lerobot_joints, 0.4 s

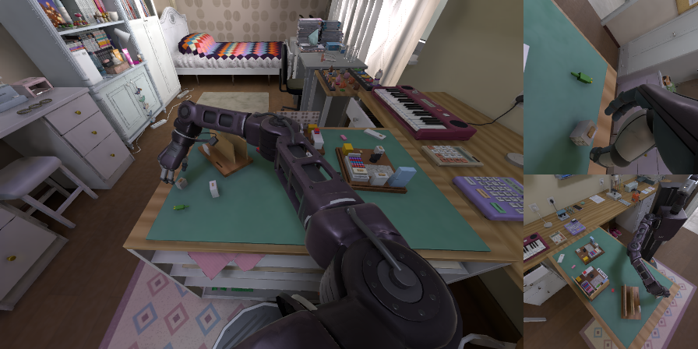R joints 86 29 -87 59 124 -73 -100, 583 -85 65, 29 16 -94, -46 89 0, 46, tips 13 10 104, 20 69 105, 5 69 105, -9 33 55, -18 33 50. Torso joints 533. Base. Head -38 46. Camera 104 -62 469, 55 -42 -72, -62 -79 -1
{"j1.pos": 86.0, "j2.pos": 29.1, "j3.pos": -86.6, "j4.pos": 58.9, "j5.pos": 124.3, "j6.pos": -73.3, "j7.pos": -100.1, "grip.pos": 57, "thumb_x.pos": 12.6, "thumb_y.pos": 10.2, "thumb_z.pos": 104.3, "index_x.pos": 20.3, "index_y.pos": 68.5, "index_z.pos": 105.4, "middle_x.pos": 5.5, "middle_y.pos": 68.8, "middle_z.pos": 104.9, "ring_x.pos": -8.5, "ring_y.pos": 33.4, "ring_z.pos": 55.3, "little_x.pos": -18.1, "little_y.pos": 32.9, "little_z.pos": 50.3, "t1.pos": 532.6, "forward.pos": 0.0, "left.pos": 0.0, "turn_left.pos": 0.0, "pan.pos": -38.1, "tilt.pos": 46.0}

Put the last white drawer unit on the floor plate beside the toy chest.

{"j1.pos": 84.0, "j2.pos": 28.6, "j3.pos": -86.2, "j4.pos": 57.7, "j5.pos": 123.7, "j6.pos": -72.9, "j7.pos": -102.2, "grip.pos": 57, "thumb_x.pos": 12.7, "thumb_y.pos": 10.1, "thumb_z.pos": 104.3, "index_x.pos": 20.3, "index_y.pos": 68.7, "index_z.pos": 105.4, "middle_x.pos": 5.4, "middle_y.pos": 69.0, "middle_z.pos": 104.9, "ring_x.pos": -8.6, "ring_y.pos": 33.6, "ring_z.pos": 54.3, "little_x.pos": -17.9, "little_y.pos": 32.9, "little_z.pos": 50.5, "t1.pos": 532.7, "forward.pos": -0.1, "left.pos": 0.0, "turn_left.pos": 0.0, "pan.pos": -38.1, "tilt.pos": 46.0}
